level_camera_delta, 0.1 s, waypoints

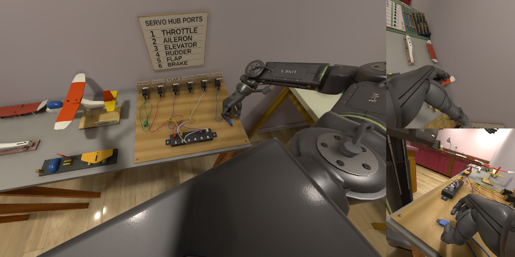R 164 467 313, 7 89 -45, -96 -7 -28, 13, tips 14 22 90, 14 58 92, 5 37 62, -8 34 55, -18 33 50. L -366 128 211, 33 25 91, 88 -43 -20, 81, tips 13 10 103, 18 -89 104, 3 -89 105, -11 -90 102, -24 -88 86. Base. Head -26 60. Camera 490, 0 87 49, 100 0 0

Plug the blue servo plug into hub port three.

R501511500496505492499t500500500i500499500m500500501r500500501l501500499 L499500499500500500500 B500500500 E500499
